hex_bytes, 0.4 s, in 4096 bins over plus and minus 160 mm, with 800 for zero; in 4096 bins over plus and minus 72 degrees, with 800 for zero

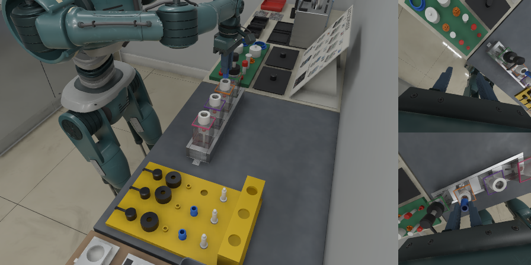R 91 526 890, 0 100 0, -55 0 -84, 19. L 67 423 1173, 1 100 0, 9 0 -100, 56. Base. Camera 740, 0 68 73, 100 0 0

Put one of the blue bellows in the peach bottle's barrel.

8017FE8EA800800800DF18008008008008008007E7800800800
